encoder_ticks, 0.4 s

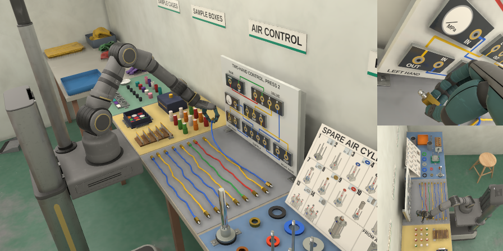R joints -20 37 -6 103 109 -33 -58, 567 43 103, 15 -1 -99, 71 -70 11, 8, tips 13 29 104, 17 50 105, 4 50 105. Torso joints 581. Base. Camera -108 -1256 881, 35 81 -48, 88 -45 -12
1816,2466,1980,3220,3292,1676,1388,8,13,29,104,17,50,105,4,50,105,581,0,0,2048

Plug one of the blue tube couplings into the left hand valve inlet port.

1738,2502,1942,3233,3332,1474,1625,0,14,44,98,17,39,101,4,45,103,581,0,0,2048
